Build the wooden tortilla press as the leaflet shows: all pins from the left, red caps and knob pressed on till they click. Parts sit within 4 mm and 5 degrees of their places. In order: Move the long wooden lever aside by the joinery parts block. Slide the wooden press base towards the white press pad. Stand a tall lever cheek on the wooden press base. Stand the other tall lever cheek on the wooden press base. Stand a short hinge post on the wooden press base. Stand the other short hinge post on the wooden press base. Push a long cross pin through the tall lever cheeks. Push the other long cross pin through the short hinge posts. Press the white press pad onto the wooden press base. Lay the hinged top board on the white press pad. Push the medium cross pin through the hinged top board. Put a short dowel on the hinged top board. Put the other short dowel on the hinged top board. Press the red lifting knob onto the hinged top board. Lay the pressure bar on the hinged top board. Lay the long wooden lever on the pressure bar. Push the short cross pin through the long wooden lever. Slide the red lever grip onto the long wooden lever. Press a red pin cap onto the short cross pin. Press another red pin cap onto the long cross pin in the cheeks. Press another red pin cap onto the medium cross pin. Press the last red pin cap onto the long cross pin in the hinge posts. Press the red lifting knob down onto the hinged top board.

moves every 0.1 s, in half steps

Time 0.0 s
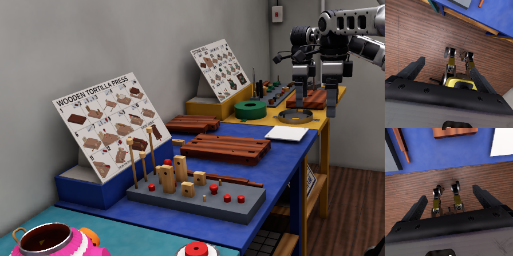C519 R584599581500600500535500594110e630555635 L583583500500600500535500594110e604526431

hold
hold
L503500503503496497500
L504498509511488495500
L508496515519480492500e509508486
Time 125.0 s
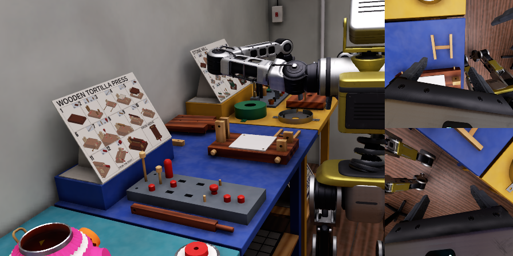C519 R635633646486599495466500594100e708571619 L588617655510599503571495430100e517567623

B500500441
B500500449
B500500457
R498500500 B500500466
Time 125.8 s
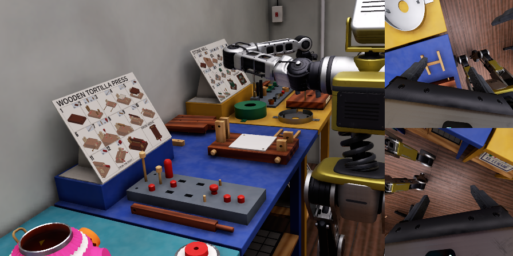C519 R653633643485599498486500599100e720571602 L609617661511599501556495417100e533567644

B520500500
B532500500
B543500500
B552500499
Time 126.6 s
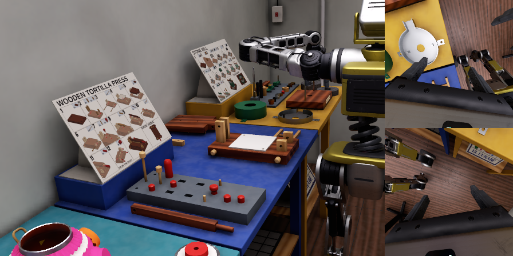C519 R674633680485599498486500599100e739571636 L630617698511599501556495417100e552567678

B563500499
B558500500
B552500500
B543500500
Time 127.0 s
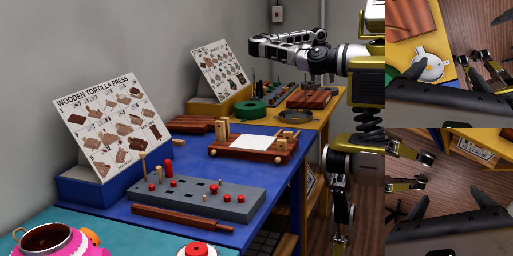C519 R686633701485599498486500599100e751571658 L643617719511599501556495417100e565567701

B533500500
B521500500
B510500500
B502500504
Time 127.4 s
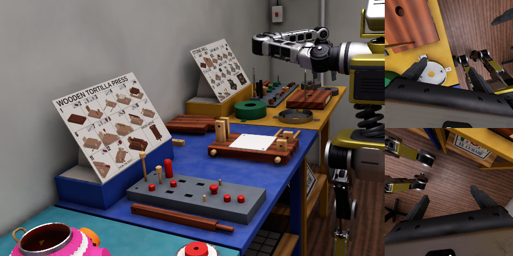C519 R690633708485599498486500599100e756571667 L646617726511599501556495417100e570567710

B499500513
B499500525
L498500500 B500500537
R498500500 B501500547
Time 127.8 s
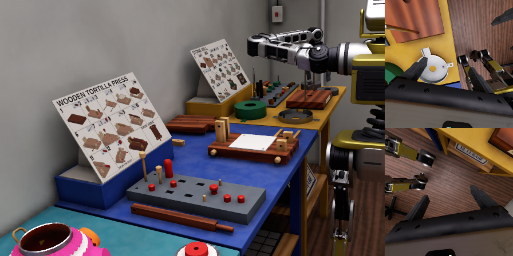C519 R682633710486599497478500598100e752571673 L637617724511599502563495422100e564567703

R498500500500498500500 B501500556
L498500500 B501500564
B500500570
B500500575
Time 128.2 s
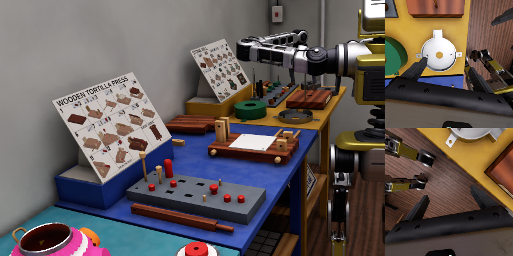C519 R666633712486599494461500592100e741571689 L619617718510599504575495434100e550567682

B500500578
B500500579
B500500578
B500500576
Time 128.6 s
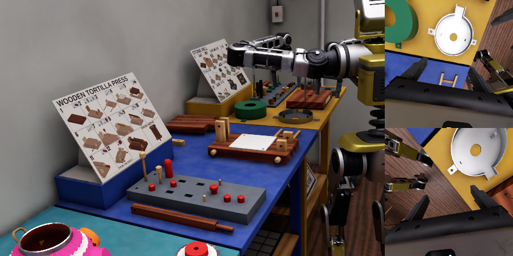C519 R642633709488599491438500579100e722571705 L595617703509599507589495456100e538567654

B500500572
R500500500 B500500566
B500500559
B500500551
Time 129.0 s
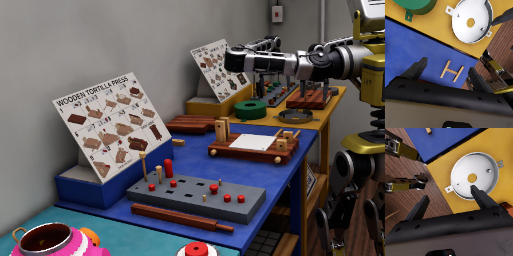C519 R625633703490599489424500565100e704571715 L580617688507599508596495474100e534567628

B500500541
B500500530
L502500501 B500500519
B500500508
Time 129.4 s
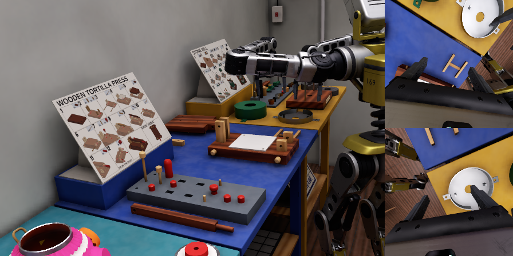C519 R618633700491599488419500559100e694571718 L575617681507599509598495482100e534567615

R502500501
L500500502
hold
hold
hold
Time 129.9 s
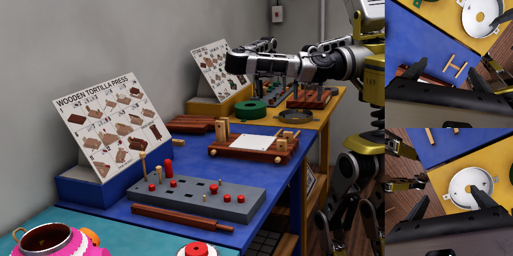C519 R619633700491599488419500559100e694571718 L575617681507599509598495481100e534567615

R489498523 L475508508498486500490
R474494547 L448518516496470499500
R459492571 L422528525493454497500
R452490583 L402534529494442499500
